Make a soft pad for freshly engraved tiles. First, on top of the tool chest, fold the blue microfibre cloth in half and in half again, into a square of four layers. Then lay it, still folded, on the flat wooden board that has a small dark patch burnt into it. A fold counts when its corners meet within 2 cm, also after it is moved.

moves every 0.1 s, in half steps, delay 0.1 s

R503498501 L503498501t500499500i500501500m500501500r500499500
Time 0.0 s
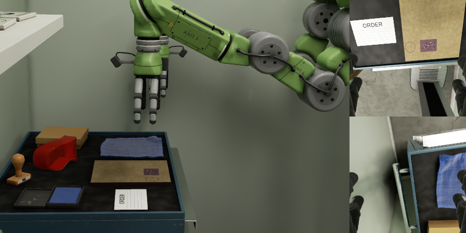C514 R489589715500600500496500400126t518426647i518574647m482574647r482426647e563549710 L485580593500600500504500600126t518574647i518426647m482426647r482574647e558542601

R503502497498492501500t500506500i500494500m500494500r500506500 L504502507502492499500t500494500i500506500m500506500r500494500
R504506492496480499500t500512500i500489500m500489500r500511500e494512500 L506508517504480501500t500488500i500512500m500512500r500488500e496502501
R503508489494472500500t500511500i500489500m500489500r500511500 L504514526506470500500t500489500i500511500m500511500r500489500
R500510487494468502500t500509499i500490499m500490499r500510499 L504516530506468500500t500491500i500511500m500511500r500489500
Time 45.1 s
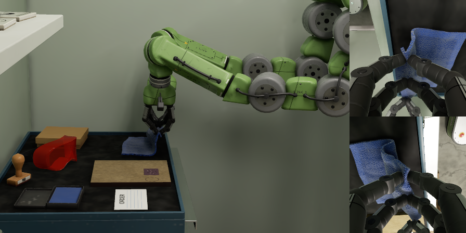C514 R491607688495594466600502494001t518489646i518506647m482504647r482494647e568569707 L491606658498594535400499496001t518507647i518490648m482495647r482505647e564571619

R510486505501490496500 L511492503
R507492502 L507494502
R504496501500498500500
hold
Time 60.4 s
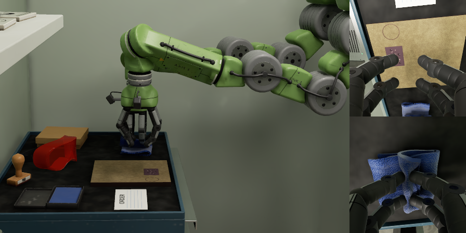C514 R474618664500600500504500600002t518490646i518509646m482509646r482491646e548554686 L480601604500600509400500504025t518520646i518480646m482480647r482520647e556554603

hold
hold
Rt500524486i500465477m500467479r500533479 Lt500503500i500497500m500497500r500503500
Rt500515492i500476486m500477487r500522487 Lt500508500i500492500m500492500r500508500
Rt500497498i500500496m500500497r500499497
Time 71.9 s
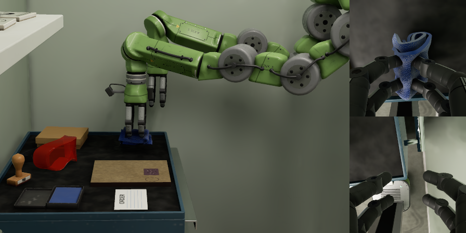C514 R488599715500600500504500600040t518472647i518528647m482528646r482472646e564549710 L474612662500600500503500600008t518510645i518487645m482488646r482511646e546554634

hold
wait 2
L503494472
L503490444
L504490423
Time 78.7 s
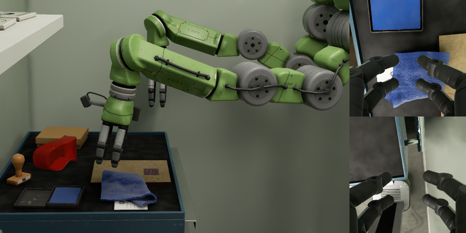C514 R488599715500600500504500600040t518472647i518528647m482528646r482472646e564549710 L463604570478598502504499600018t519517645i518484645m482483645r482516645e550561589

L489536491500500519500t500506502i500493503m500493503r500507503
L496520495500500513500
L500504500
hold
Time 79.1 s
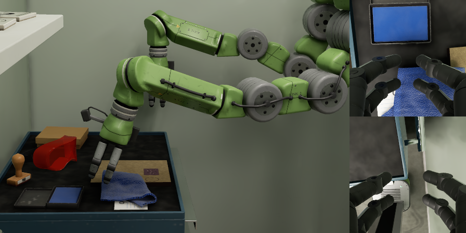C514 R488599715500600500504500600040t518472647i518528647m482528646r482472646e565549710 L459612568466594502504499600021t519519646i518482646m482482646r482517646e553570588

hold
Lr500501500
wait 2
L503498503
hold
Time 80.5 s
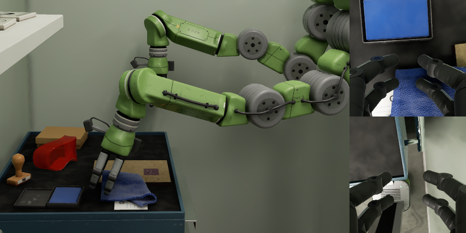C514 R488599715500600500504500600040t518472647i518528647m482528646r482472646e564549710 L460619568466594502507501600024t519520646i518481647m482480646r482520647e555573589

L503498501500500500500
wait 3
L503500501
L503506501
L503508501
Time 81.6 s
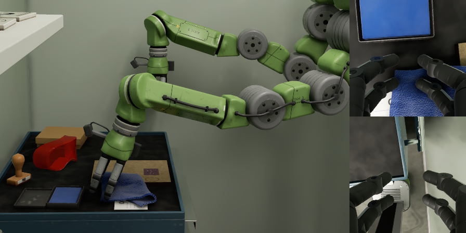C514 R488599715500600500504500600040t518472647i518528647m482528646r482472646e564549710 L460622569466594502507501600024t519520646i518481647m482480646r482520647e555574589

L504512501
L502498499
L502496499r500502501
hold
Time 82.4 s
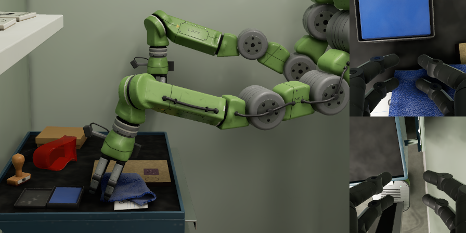C514 R488599715500600500504500600040t518472647i518528647m482528646r482472646e564549710 L460622568466594502507501600024t519520646i518481647m482480646r482520646e555574589

hold
L503502501t500499500i500502500m500501500r500500501
L504504501t500495500i500505500m500505500r500496500
Li500505500r500495500
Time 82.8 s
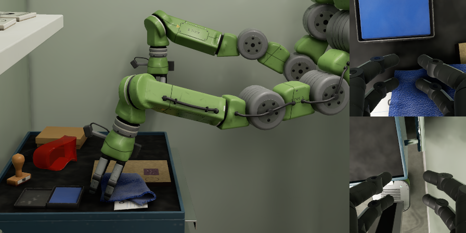C514 R488599715500600500504500600040t518472647i518528647m482528646r482472646e564549710 L460622569466594502507501600024t519520646i518481647m482480646r482519646e555574589

L502504499t500495500i500505500m500505500r500495500
L502506499t500495500i500505500m500505500r500496500
Lt500495500i500505500m500505500r500496500
Lt500495500i500505500m500505500r500496501
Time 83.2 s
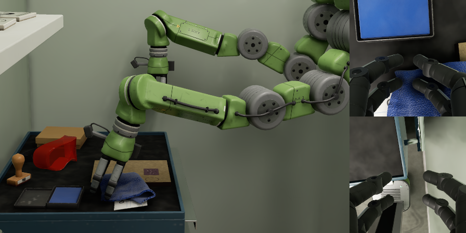C514 R488599715500600500504500600040t518472647i518528647m482528646r482472646e564549710 L460622569466594502507501600011t519514646i518487647m482486647r482515646e555575589

Lt500495500i500505500m500505500
Lt500495500i500506500m500506500r500496500
Lt500495500i500506500m500507499r500501500
Lt500495500i500506500m500508499
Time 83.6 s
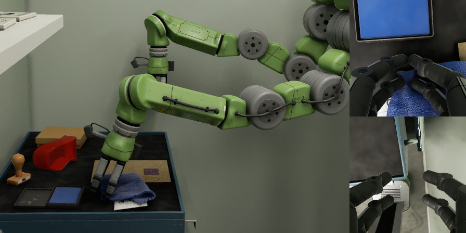C514 R488599715500600500504500600040t518472647i518528647m482528646r482472646e564549710 L460622569466594502507501600000t519507647i518493647m482489648r482513647e555575589

L502502499t500494500i500507499m500508499
L505490503t500494499m500509498
L506476506t500494497i500510496m500508497r500495499
L508460510t500486492i500522488m500517490r500483493
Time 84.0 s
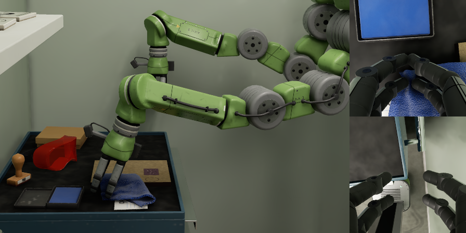C514 R488599715500600500504500600040t518472647i518528647m482528646r482472646e564549710 L460621569466594502507501600000t519505648i518493649m482495648r482514647e555574589

L509450514t500477487i500534479m500528482r500470485
L513450519t500472482i500541471m500535474r500463478
L513452521r500464478
L511458520
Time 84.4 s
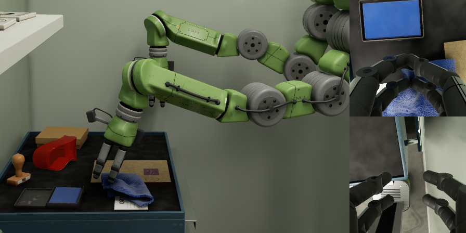C514 R488599715500600500504500600040t518472647i518528647m482528646r482472646e564549710 L462612571466594502507501600000t519504647i518494648m482497647r482512646e556573591

L509468516
L507482508
hold
L503498501
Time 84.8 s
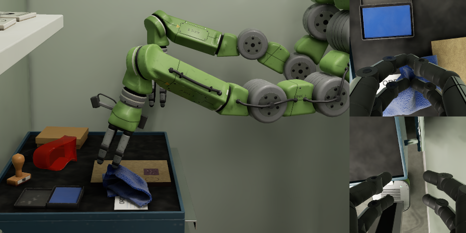C514 R488599715500600500504500600040t518472647i518528647m482528646r482472646e564549710 L463606575466594502507501600000t519503647i518494648m482497647r482512646e556571592

hold
hold
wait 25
R504498501498510501500t500504500i500496500m500496500r500504500 L508480504
R506498500496520499500t500505500i500495500m500495500r500505500 L515462508
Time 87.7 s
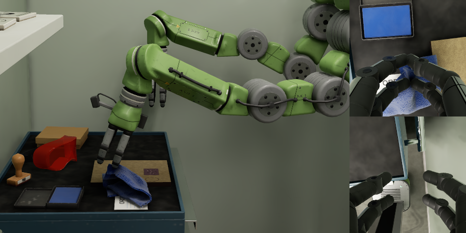C514 R488599715500600500505500600040t518472647i518528647m482528646r482472646e564549710 L464605575466594502507501600000t519503647i518494648m482497647r482512646e556571592

R508498499494524500500t500505500i500495500 L518452511
R510500499494524500500t500505500i500495500m500495500r500504500 L519448513
R508500499496524499500t500502499i500496499m500497499 L519442513
R506498500496524499500t500509497i500486496m500486496r500514496 L518438515
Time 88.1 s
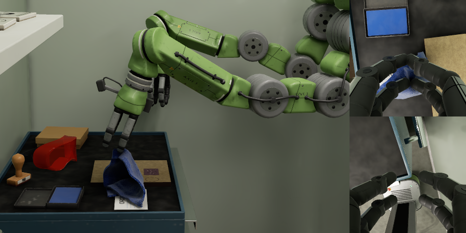C514 R489599714500600495522504597027t518479646i518522647m482522646r482477646e565551711 L467595577466594502507501600000t519503647i518494648m482497647r482512646e557568593

R508498499493526498500t501500500i500499500m500499500r500501500 L517434520
R508500499493526498500t500505499i500493498m500493498r500507498 L516432522
R508500499495524497500t500497502i500505502m500505502r500496502 L515428527504496499500
R510498499495522497500 L513428534506490498500
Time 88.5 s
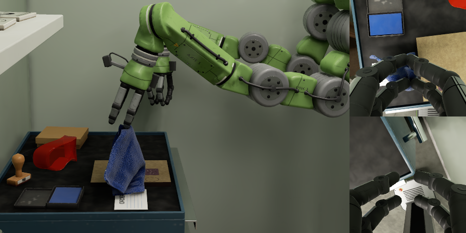C514 R490599714500600491541508591015t519483645i518515645m482515645r482484645e566552711 L470581581466594502507501600000t519503647i518494648m482497647r482512646e557561594

R508498499496524499500e495528504 L511432540508486499500e499444515
R508498499495524497500e495530504 L509436546508486499500e498446520
R510498499495524497500 L506446557508486497500
R509498501495524497500i500501500 L503456566508484499500
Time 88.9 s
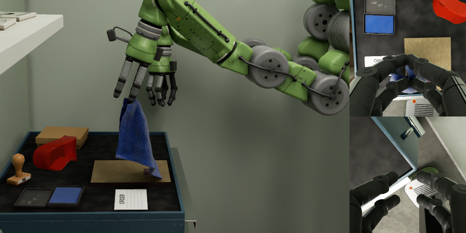C514 R492599714500599488556510582023t518480647i518519647m482520646r482481647e566557712 L472566590466594504497495600000t519503647i518494648m482497647r482512646e557551597

R509500501492524496500 L501468573510484499500
R508498499492524496500 L499474580510486499500e490480535
R508498499495524497500 L497484585510486499500e490486539
R508498499494522496500 L496492590508484499500e488494540
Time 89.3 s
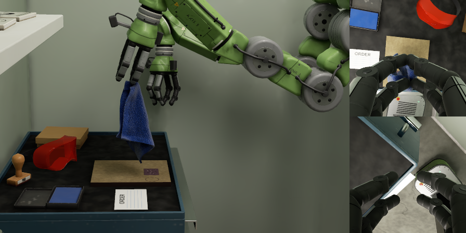C514 R493599713499599483571513570024t518480647i518520647m482520646r482481647e567558713 L471560607467594506485488598000t519503647i518494648m482497647r482512646e556546604

R508498499494522496500 L497496592508484499500
R509498501494524496500 L494498590510486499500
R509500501494524496500 L491500587510486499500
R506498500496524495500 L490502585510484499500
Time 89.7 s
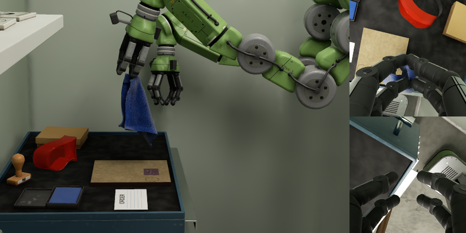C514 R494599713499598479582513555024t518480647i518520647m482520646r482481647e568560714 L469560627467594508473482595000t519503647i518494648m482497647r482512646e554545613

R506496500496524493500 L490502583510484499500
R508496499494524494500e502492506 L490502579508486499500
R508498499494522496500e502494506 L489500575508486499500
R508498499494522496500e499500504 L490502571510486499500
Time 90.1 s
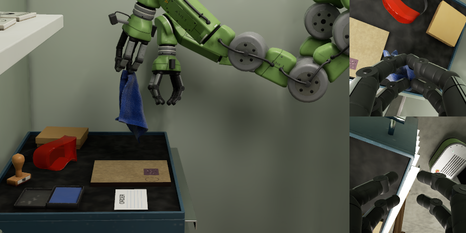C514 R495598713499597475591511539024t518480647i518520647m482520646r482481647e569560715 L466560645467594510462477590000t519503647i518494648m482497647r482512646e550544622

R506498500494524494500e497502505 L489502569510486499500
R504496501494524494500 L488500565510484499500
R506498500496522493500 L490500560509484497500
R506498498496522493500 L491502556510486499500
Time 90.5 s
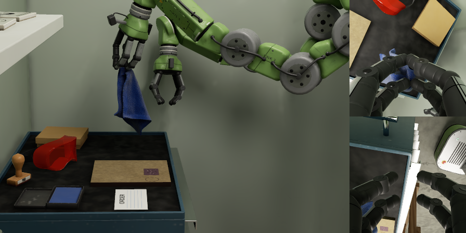C514 R496599714499596471597508522024t518480647i518520647m482520646r482481647e569560716 L463561661468594513451472583000t519503647i518494648m482497647r482512646e546543630

R504498501496522493500 L492500551508486499500
R504498501494524494500 L492500547508484499500
R504498501493524492500 L495500542510484499500
R504498499495520491500 L495502535509486497500
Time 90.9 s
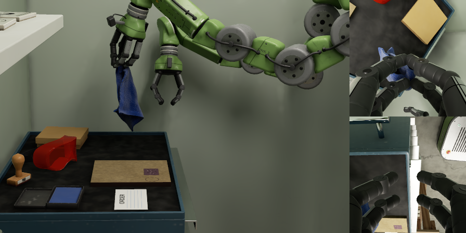C514 R496598714498594467600503504024t518480647i518520647m482520646r482481647e569562717 L461562672468594515442468575000t519503647i518494648m482497647r482512646e544540636

R503496497498512494500 L498498520506492498500
L501498504
Re502492499
Re498492501
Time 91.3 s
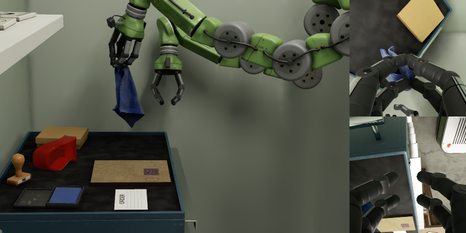C514 R496598714499594466600499496024t518480647i518520647m482520646r482481647e569562718 L460562676469594516438467571000t519503647i518494648m482497647r482512646e543539639

hold
hold
hold
hold
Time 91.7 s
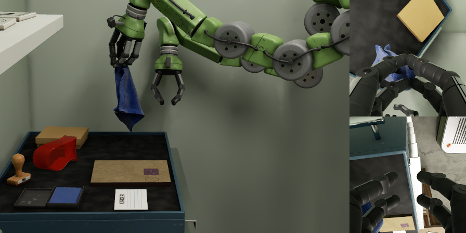C514 R496598714499594466600499497024t518480647i518520647m482520646r482481647e569561718 L460562676468593516438467571000t519503647i518494648m482497647r482512646e543539639

L503498495
L504498492
hold
hold
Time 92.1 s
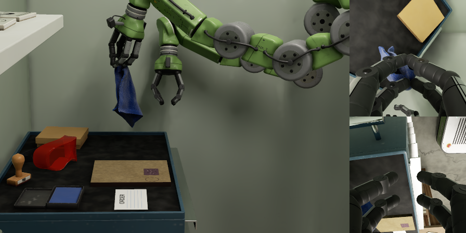C514 R496598714499594466600499497024t518480647i518520647m482520646r482481647e569561718 L460562676469594516438467571000t519503647i518494648m482497647r482512646e543539638

hold
hold
hold
hold
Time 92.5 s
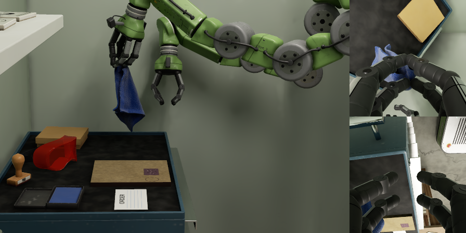C514 R496598714499594466600499497024t518480647i518520647m482520646r482481647e569561718 L460562676468594516438467571000t519503647i518494648m482497647r482512646e543539638

hold
hold
hold
hold
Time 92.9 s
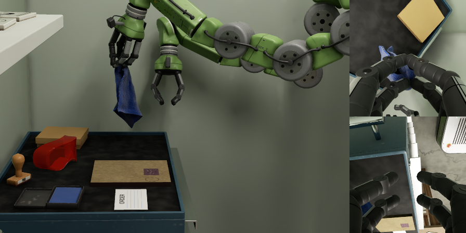C514 R496598714499594466600499497024t518480647i518520647m482520646r482481647e569561718 L460562676468594516438467571000t519503647i518494648m482497647r482512646e543539638

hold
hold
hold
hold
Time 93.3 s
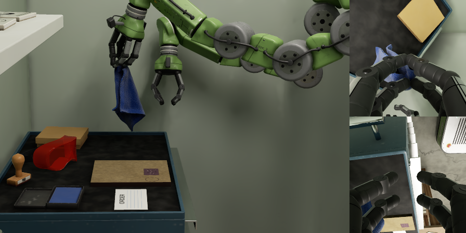C514 R496598714499594466600499497024t518480647i518520647m482520646r482481647e569561718 L460562676468594516438467571000t519503647i518494648m482497647r482512646e543539638

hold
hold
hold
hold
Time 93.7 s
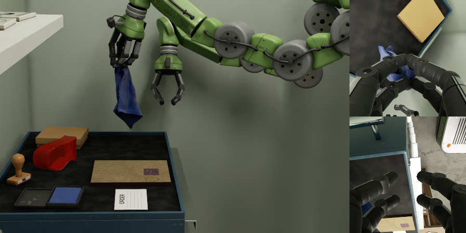C514 R496598714499594466600499497024t518480647i518520647m482520646r482481647e569561718 L460562676468594516438467571000t519503647i518494648m482497647r482512646e543539638

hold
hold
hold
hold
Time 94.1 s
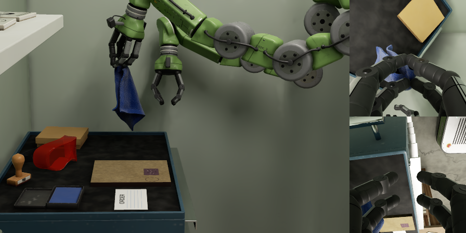C514 R496598714499594466600499497024t518480647i518520647m482520646r482481647e569561718 L460562676468594516438467571000t519503647i518494648m482497647r482512646e543539638

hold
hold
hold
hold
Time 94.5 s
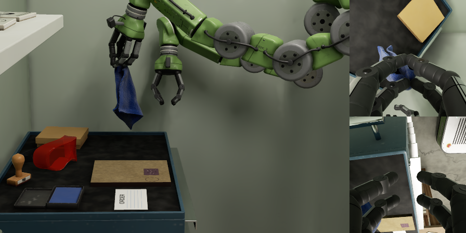C514 R496598714499594466600499497024t518480647i518520647m482520646r482481647e569561718 L460562676468594516438467571000t519503647i518494648m482497647r482512646e543539638

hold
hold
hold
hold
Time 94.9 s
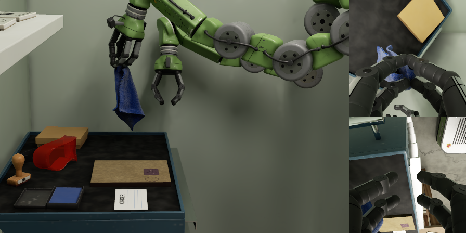C514 R496598714499594466600499497024t518480647i518520647m482520646r482481647e569561718 L460562676468594516438467571000t519503647i518494648m482497647r482512646e543539638

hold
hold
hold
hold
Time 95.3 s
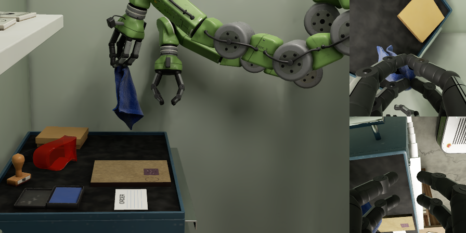C514 R496598714499594466600499497024t518480647i518520647m482520646r482481647e569561718 L460562676468594516438467571000t519503647i518494648m482497647r482512646e543539638

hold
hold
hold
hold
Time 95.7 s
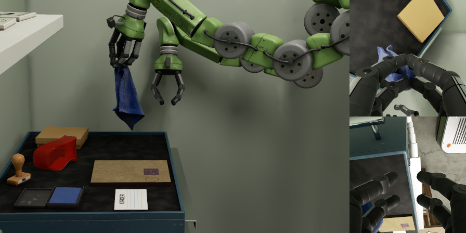C514 R496598714499594466600499497024t518480647i518520647m482520646r482481647e569561718 L460562676468594516438467571000t519503647i518494648m482497647r482512646e543539638

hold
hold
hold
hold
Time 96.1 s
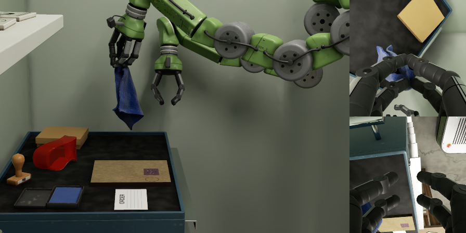C514 R496598714499594466600499497024t518480647i518520647m482520646r482481647e569561718 L460562676468594516438467571000t519503647i518494648m482497647r482512646e543539638

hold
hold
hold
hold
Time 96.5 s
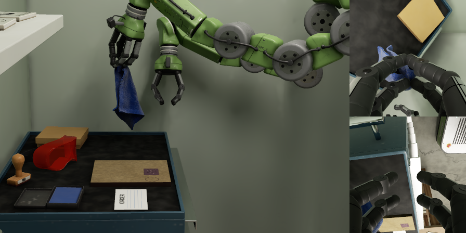C514 R496598714499594466600499497024t518480647i518520647m482520646r482481647e569561718 L460562676468594516438467571000t519503647i518494648m482497647r482512646e543539638

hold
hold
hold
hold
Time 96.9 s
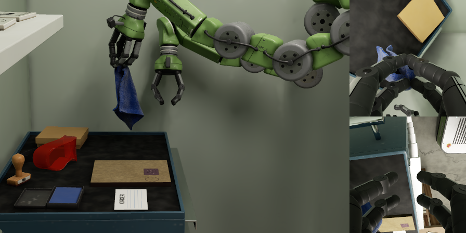C514 R496598714499594466600499497024t518480647i518520647m482520646r482481647e569561718 L460562676468594516438467571000t519503647i518494648m482497647r482512646e543539638

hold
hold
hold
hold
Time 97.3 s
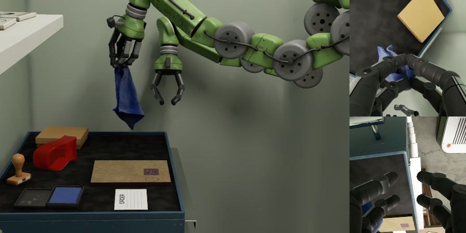C514 R496598714499594466600499497024t518480647i518520647m482520646r482481647e569561718 L460562676468594516438467571000t519503647i518494648m482497647r482512646e543539638

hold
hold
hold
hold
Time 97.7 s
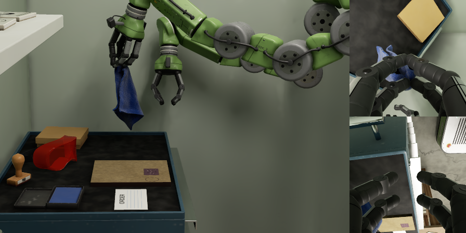C514 R496598714499594466600499497024t518480647i518520647m482520646r482481647e569561718 L460562676468594516438467571000t519503647i518494648m482497647r482512646e543539638

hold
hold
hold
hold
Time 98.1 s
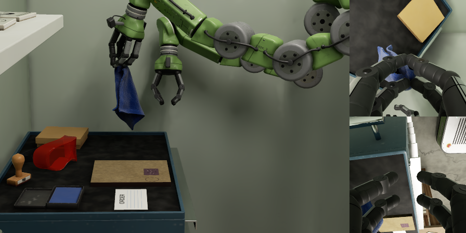C514 R496598714499594466600499497024t518480647i518520647m482520646r482481647e569561718 L460562676468594516438467571000t519503647i518494648m482497647r482512646e543539638

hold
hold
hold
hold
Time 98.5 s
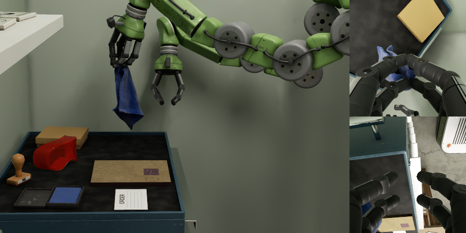C514 R496598714499594466600499497024t518480647i518520647m482520646r482481647e569561718 L460562676468594516438467571000t519503647i518494648m482497647r482512646e543539638

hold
R508496493502514506500 L507498496504486499500
R515494487504528511500 L508500493509474495500
R520494483504532513500 L510500492510470492500
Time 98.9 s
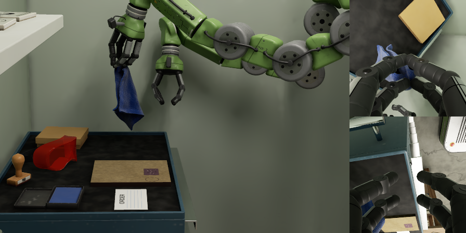C514 R497598713494594467599502490024t518480647i518520647m482520646r482481647e571563717 L460562676468594516433466566000t519503647i518494648m482497647r482512646e543540638

R520492479504532513500 L512498492510468492500
R518492477503532514500 L512498492510468492500
R518494477501530515500e539540483 L510500492508470493500
R518496477498530513500 L511502494508470493500
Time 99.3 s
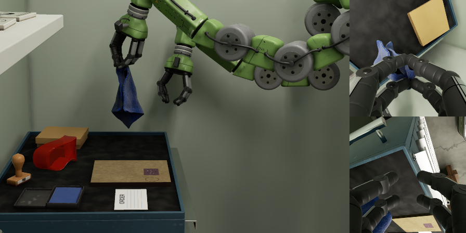C514 R500597709477593473593513466024t518480647i518520647m482520646r482481647e580574714 L462562674470594516417466545000t519503647i518494648m482497647r482511646e543541638

R517494475498530513500 L511500496508470493500
R516494473497530516500 L513498494508470493500
R516496472497530516500 L513500494510468492500
R514496472495530516500 L513500494510468492500
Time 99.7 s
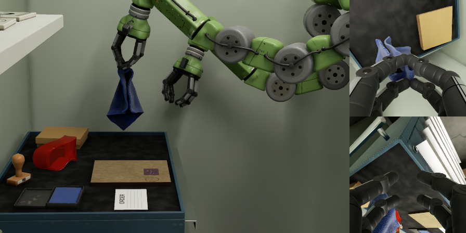C514 R503596705461589478581523445024t518480647i518520647m482520646r482481647e589583710 L464563674472595515408469523000t519503647i518494648m482497647r482511646e543542638

R511496471492530515500 L513500494508470493500
R511498469490530516500 L513500496508470493500
R508500468491528518500 L514500497508470493500
R506500468489528518500 L513500496506470494500
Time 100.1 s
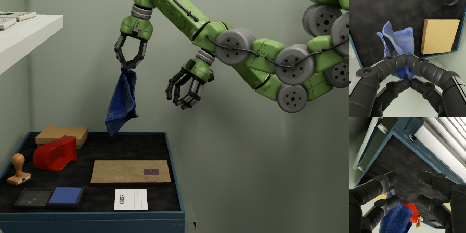C514 R505595698446582484563528428024t518480647i518520647m482520646r482481647e598591707 L466563673473595515404473498000t519503647i518494648m482497647r482511646e544543638

R504500469487526519500 L513498496508468491500
R504502467487526519500 L514498497508468491500
R502502468487526519500 L512498498506470494500
R500504468485524520500 L512500498506470494500
